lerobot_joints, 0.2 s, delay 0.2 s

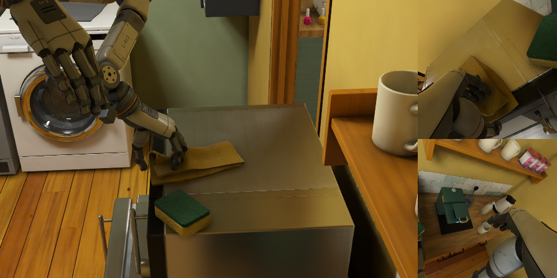R joints 110 13 -83 100 -106 96 -95, 436 43 327, 0 0 -100, 100 0 0, 96, tips 15 -12 123, 21 106 124, 4 106 125, -13 107 122, -28 104 102. L joints 44 75 -87 132 18 -85 120, 320 294 21, -1 -1 -100, -68 -73 1, 48, tips 15 -15 124, 21 -78 125, 4 -78 125, -12 -79 122, -27 -81 109. Torso joints 926. Camera 1088 -380 700, -58 63 -52, 74 67 -2
{"right_j1.pos": 110.1, "right_j2.pos": 13.4, "right_j3.pos": -82.9, "right_j4.pos": 99.9, "right_j5.pos": -105.7, "right_j6.pos": 95.7, "right_j7.pos": -95.2, "right_grip.pos": 100, "right_thumb_x.pos": 14.9, "right_thumb_y.pos": -12.0, "right_thumb_z.pos": 123.1, "right_index_x.pos": 21.1, "right_index_y.pos": 105.6, "right_index_z.pos": 124.2, "right_middle_x.pos": 3.9, "right_middle_y.pos": 106.3, "right_middle_z.pos": 125.3, "right_ring_x.pos": -12.6, "right_ring_y.pos": 106.7, "right_ring_z.pos": 121.6, "right_little_x.pos": -28.2, "right_little_y.pos": 104.3, "right_little_z.pos": 102.2, "left_j1.pos": 44.1, "left_j2.pos": 74.6, "left_j3.pos": -87.1, "left_j4.pos": 132.4, "left_j5.pos": 17.9, "left_j6.pos": -85.2, "left_j7.pos": 119.8, "left_grip.pos": 50, "left_thumb_x.pos": 15.3, "left_thumb_y.pos": -15.3, "left_thumb_z.pos": 124.3, "left_index_x.pos": 20.9, "left_index_y.pos": -78.4, "left_index_z.pos": 125.4, "left_middle_x.pos": 3.8, "left_middle_y.pos": -78.4, "left_middle_z.pos": 125.4, "left_ring_x.pos": -12.4, "left_ring_y.pos": -78.8, "left_ring_z.pos": 121.6, "left_little_x.pos": -27.2, "left_little_y.pos": -81.1, "left_little_z.pos": 109.5, "t1.pos": 926.3}

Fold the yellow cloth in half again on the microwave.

{"right_j1.pos": 110.1, "right_j2.pos": 13.3, "right_j3.pos": -82.9, "right_j4.pos": 99.8, "right_j5.pos": -105.7, "right_j6.pos": 95.7, "right_j7.pos": -95.2, "right_grip.pos": 100, "right_thumb_x.pos": 14.9, "right_thumb_y.pos": -12.0, "right_thumb_z.pos": 123.1, "right_index_x.pos": 21.1, "right_index_y.pos": 105.6, "right_index_z.pos": 124.3, "right_middle_x.pos": 3.9, "right_middle_y.pos": 106.3, "right_middle_z.pos": 125.3, "right_ring_x.pos": -12.6, "right_ring_y.pos": 106.7, "right_ring_z.pos": 121.6, "right_little_x.pos": -28.2, "right_little_y.pos": 104.3, "right_little_z.pos": 102.2, "left_j1.pos": 43.2, "left_j2.pos": 77.0, "left_j3.pos": -88.0, "left_j4.pos": 133.6, "left_j5.pos": 16.4, "left_j6.pos": -81.3, "left_j7.pos": 117.3, "left_grip.pos": 50, "left_thumb_x.pos": 15.4, "left_thumb_y.pos": -15.2, "left_thumb_z.pos": 124.3, "left_index_x.pos": 20.9, "left_index_y.pos": -76.3, "left_index_z.pos": 125.3, "left_middle_x.pos": 3.7, "left_middle_y.pos": -79.4, "left_middle_z.pos": 126.0, "left_ring_x.pos": -12.7, "left_ring_y.pos": -79.0, "left_ring_z.pos": 121.9, "left_little_x.pos": -27.1, "left_little_y.pos": -80.9, "left_little_z.pos": 109.5, "t1.pos": 926.1}
